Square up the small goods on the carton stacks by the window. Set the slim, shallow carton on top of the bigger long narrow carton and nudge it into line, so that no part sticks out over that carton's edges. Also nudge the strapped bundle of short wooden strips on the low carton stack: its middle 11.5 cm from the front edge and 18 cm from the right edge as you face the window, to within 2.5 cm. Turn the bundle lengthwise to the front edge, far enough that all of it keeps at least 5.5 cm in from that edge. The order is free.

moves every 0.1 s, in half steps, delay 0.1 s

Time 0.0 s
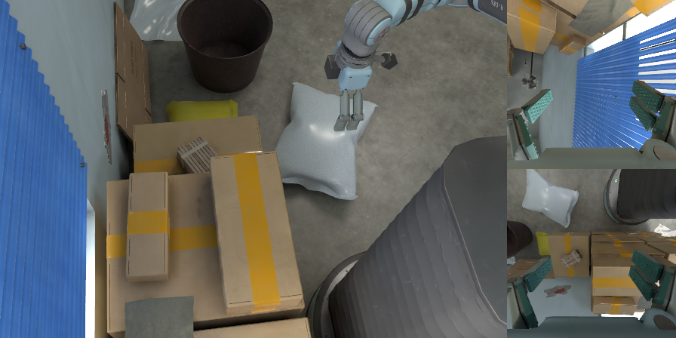C562 R559708398500600500515500401120e609653432 L515698237436538566430506429120e607673222

hold
R498500499499500502500
R484502498500500506500
R462502498498500516500
R434502499497500529500
R408498499498498542500
R381490501500496554500
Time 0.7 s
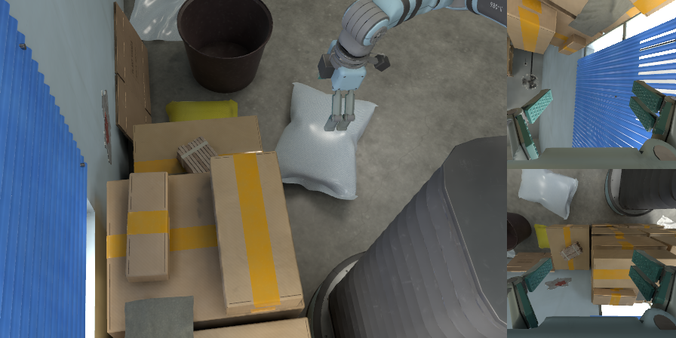C562 R551708398490599499515500401120e608655431 L515698237436538566430506429120e607673222

R362476504503492566500
R345458510510490577500
R339434514517488587500
R345410515527484593500
R357386511539480596500
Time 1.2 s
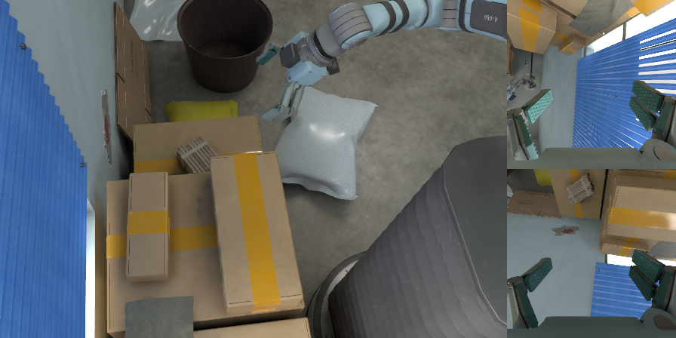C562 R516700400438578500519515403120e606664424 L515698237436538566430506429120e607673222

R380368499551476596500
R403358478566472598500
R433364447576470594500
R453372418589470590500
R460388408600480577500
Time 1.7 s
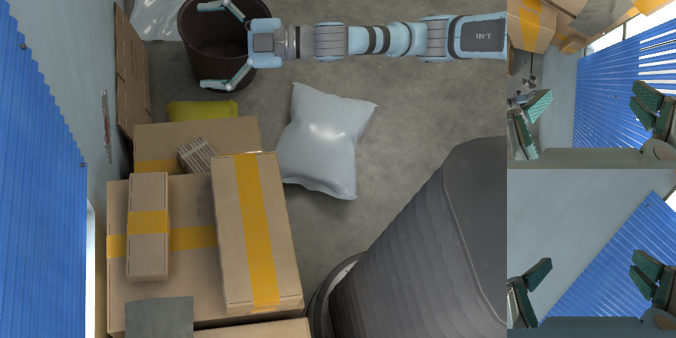C562 R487668397400508500505570428120e601674412 L515698237436538566430506429120e607673222

R450406404609492566500
R438422393616498556500
R435440374617498547500
R437466358619494537500
R442492349615490530500
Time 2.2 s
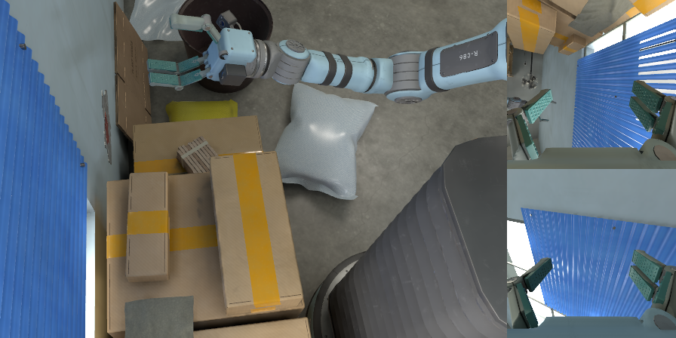C562 R473645371410465474461591514120e583678391 L515698237435538566430506428120e607673222

R448512347614486523500
R455526350612482517500
R462536359609478514500
R474542373606476511500
R486542391601474506500
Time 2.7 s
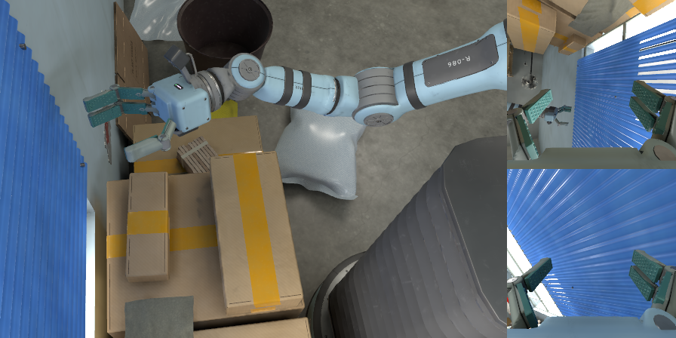C562 R459648333421491439440531574120e563666372 L515698237436538566430506429120e607673222

R497540412594474503500
R504536431585474502500
R510530448577476501500
R514522467567478499500
R513516477559482498500
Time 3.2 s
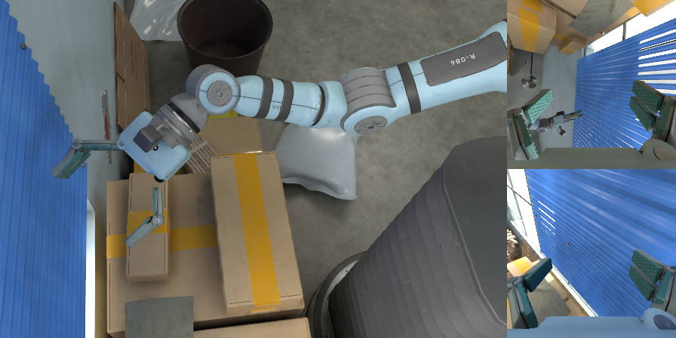C562 R458658311434538435425471559120e553650357 L515698236436538566430506429120e607673223

R512512487546486499500
R512506492535488499500
R508502497522492498500
R504500500512496498500
R502500501504500500500
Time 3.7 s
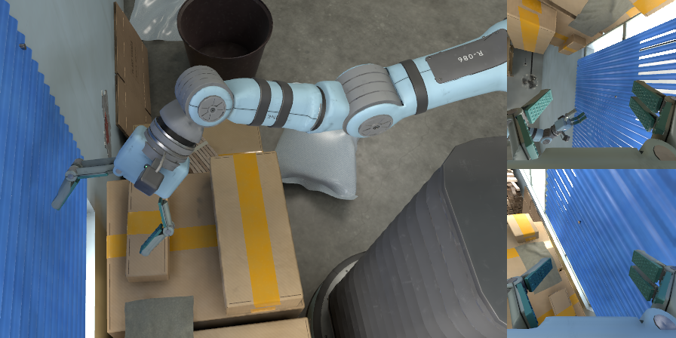C562 R461661307442562446418453534120e551641351 L515698236436538566430506429120e607673222

hold
hold
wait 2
R500504500 L500498500
R500506500e500506500 Le501506498
R502510501e498512499
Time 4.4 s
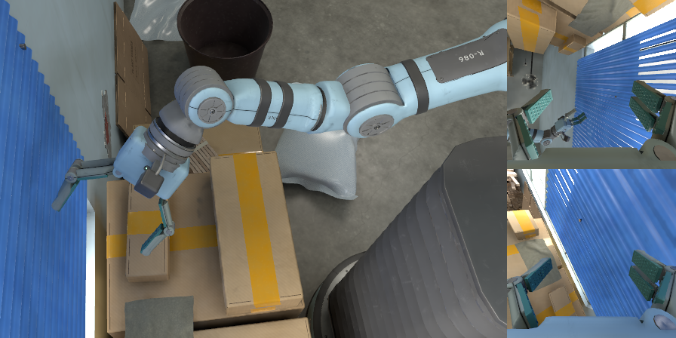C562 R461661307442563448418453533120e551641350 L515698236436538566430507429120e607673222

R502512501e500516500
R500514500e500514500 Le504512495
R500516500e500514500 Le502514494
R500518500e500518500 Le502518494
R500522500e500522500 Le503520493
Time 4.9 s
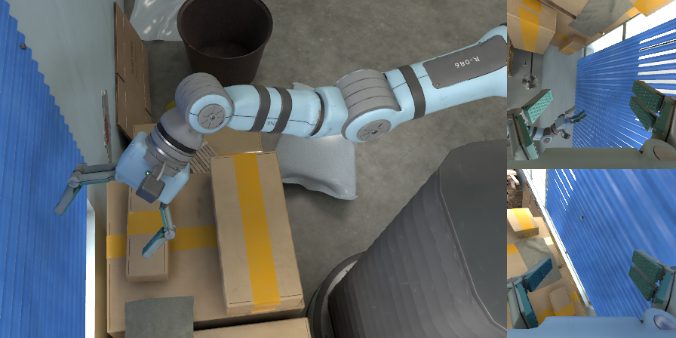C562 R461665307442563448418453533120e551644351 L515698237436538566430506429120e608676222

R500524500e500526500 Le503522493
R502526501e500528500 Le501524492
R502530501e500530500 Le501526492
R499532502e499532502 Le499526491
R499534502e499534502 Le500526489
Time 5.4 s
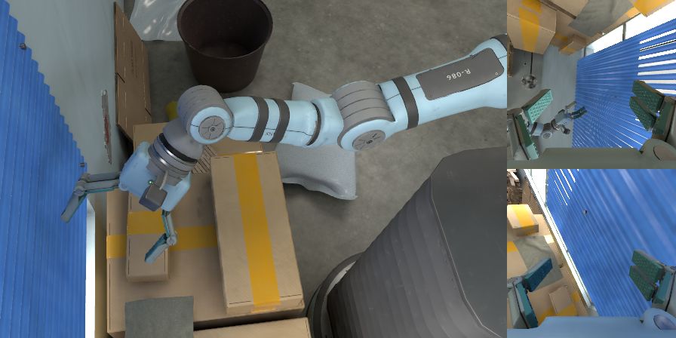C562 R461671307442563448418453533120e551651350 L515698236436538566430506428120e608682220

R500536500e500536500 Le500528489
R500536500e500538500 Le497528490
R502540501e500540500 Le496530490
R502540501e500542500 L500496500e496530490
R500540500e500540500 Le496530490
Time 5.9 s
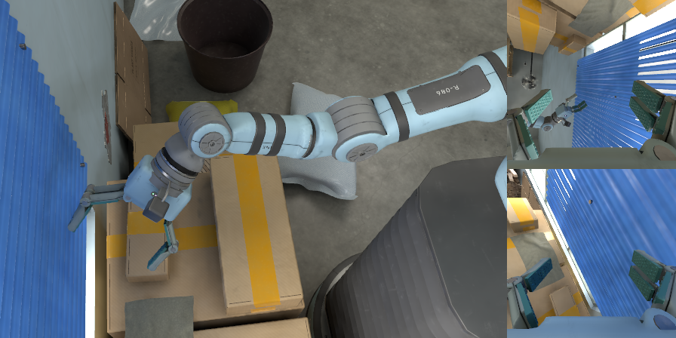C562 R461681307442563447418453533120e551661351 L515698236436538566430506428120e608689217

R500542500e500542500 Le494530489
R500546500e500544500 Le493530491
R500546500e500544500 Le493528491
R500546500e500544500 Le492528493
R502548501e500546500 Le490528492
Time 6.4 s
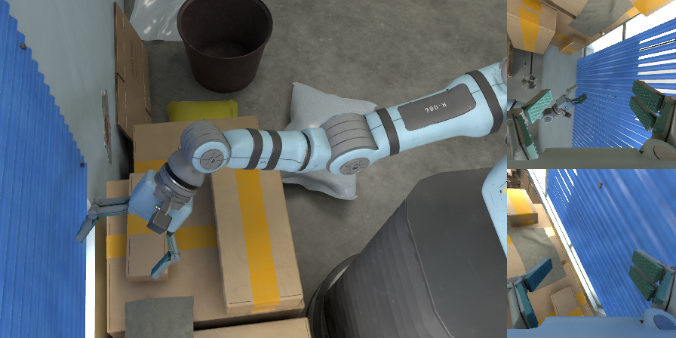C562 R461693307442563448418453533120e551672351 L515697236436538566430506428120e606696214

R502546501e500544500 Le490528492
R500544500e500542500 Le490526492
R500542500e500540500 Le490528494
R500538500e500540500 Le488526493
R500538500e500540500 Le487526495
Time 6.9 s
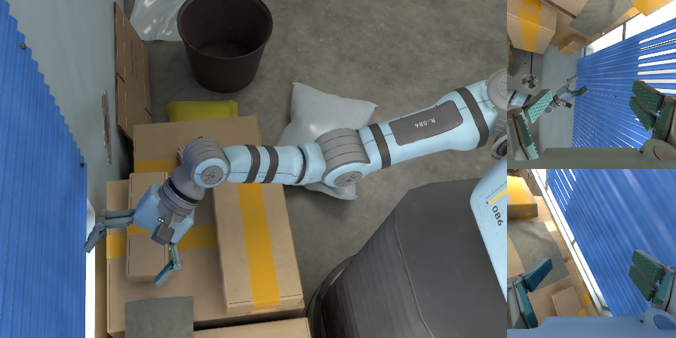C562 R461705307443563447418453533120e551683351 L515698236436538566430506429120e604703212

R500542500e500542500 Le487526495
R502544501e500544500 Le487526495
R502540501e500542500 Le486524497
R500542500e500540500 Le486524497
R500542500e500540500 Le484524496
